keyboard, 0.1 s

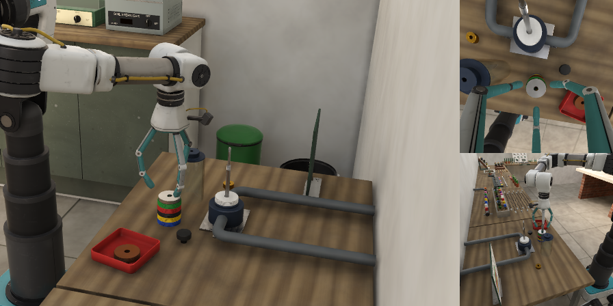R -106 641 1211, 0 100 0, -52 0 -85, 68, tips 0 -41 200, 35 21 199, -35 20 199. Base. Camera 739, 2 41 91, 100 -5 0

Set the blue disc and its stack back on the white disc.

> d1 f9 w1 x1
